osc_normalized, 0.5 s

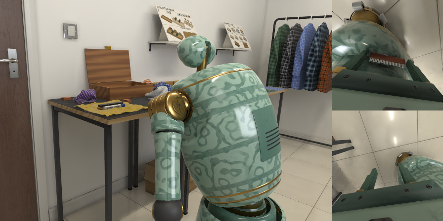R 233 -320 466, 0 1 -100, -100 -1 0, 60. L 179 104 279, -29 -26 -92, 66 -75 0, 110. Base. Camera -356 868 1094, 64 -73 -22, -75 -67 4

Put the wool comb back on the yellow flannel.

[0.000, 0.000, 0.000, 0.000, 0.000, 0.000, -0.09, 0.002, -0.001, -0.001, 0.000, 0.000, 0.000, -0.85, 0.000, 0.000, 0.000]
